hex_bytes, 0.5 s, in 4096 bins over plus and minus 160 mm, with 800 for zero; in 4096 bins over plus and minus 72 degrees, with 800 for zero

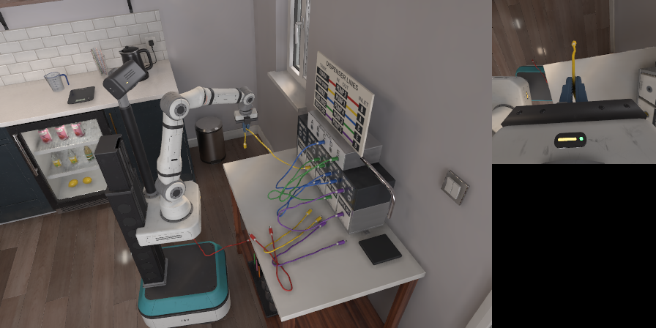R -58 998 1533, -5 98 20, 98 1 20, 5. Base. Camera 1997, -4 63 78, 100 6 0

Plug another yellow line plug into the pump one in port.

65D8F57A178681BA2CFFF800800800
